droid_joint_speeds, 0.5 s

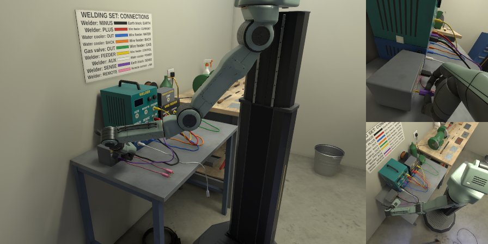R joints 43 33 50 -40 -95 143, 391 -515 832, 4 -40 -92, -100 -4 -3, 2, tips 19 40 129, 26 67 131, 8 55 75, -14 52 67. Torso joints 724. Base. Camera 1004 469 1480, -69 -63 -37, -67 74 0

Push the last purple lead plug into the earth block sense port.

[0.01, 0.04, -0.08, 0.00, 0.02, 0.04, 1.00, 0.000, 0.010, -0.006, 0.001, -0.008, -0.008, 0.000, -0.002, 0.003, 0.000, 0.000, 0.000, 0.000, 0.000, 0.000, 0.000]
